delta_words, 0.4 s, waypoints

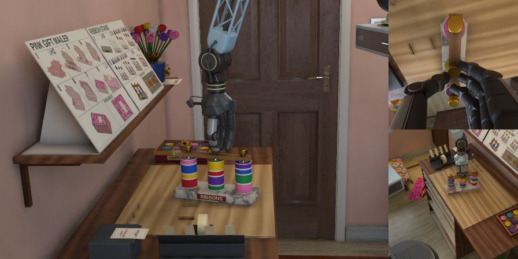R 56 489 1677, 0 100 0, 40 0 92, 15, tips 0 -18 175, 30 16 178, 0 20 178, -30 3 175. Camera 680, -1 25 97, 100 4 0

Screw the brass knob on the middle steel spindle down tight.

R left 8 down 1 near 5 cw 45 close 14t500518492i500489496m500487496r500497499
